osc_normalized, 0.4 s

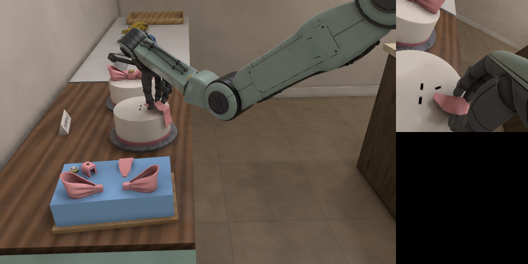R 752 -158 1010, -2 4 -100, 15 -99 -4, 32, tips 19 28 148, 31 78 150, 8 81 150, -14 52 67. Base. Camera 14 631 1523, 50 -70 -51, -82 -58 -1

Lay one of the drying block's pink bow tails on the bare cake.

[0.000, 0.000, -0.077, 0.000, 0.000, 0.000, 0.71, 0.000, 0.000, 0.000, 0.000, 0.000, 0.000, 0.000, 0.000, 0.000, 0.000, 0.000, 0.000, 0.000, 0.000, 0.000]
